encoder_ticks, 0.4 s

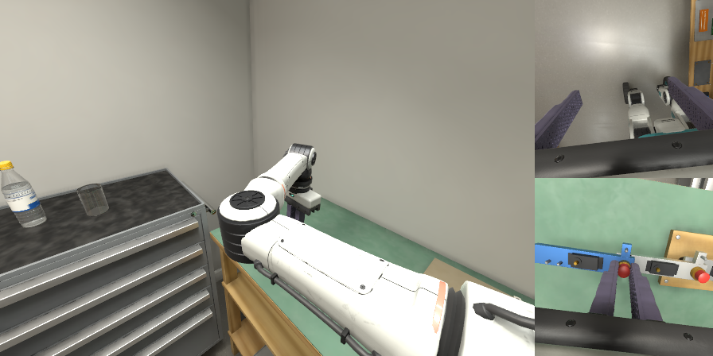R joints 86 -10 87 75 96 91 -154, 509 -472 112, 4 0 -100, 100 -2 4, 17. L joints 125 39 -99 102 -61 98 -117, 408 165 319, 0 0 -100, 0 -100 0, 128. Torso joints 409. Base. Head -40 25. Camera 139 -57 561, 70 -58 -42, -64 -77 0
3028,1940,3037,2902,3142,3079,294,17,3472,2488,925,3207,1359,3160,719,128,409,0,0,2048,1594,2333

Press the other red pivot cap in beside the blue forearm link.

3022,1941,3042,2896,3143,3077,298,0,3471,2484,925,3201,1360,3161,718,128,408,0,0,2048,1595,2333
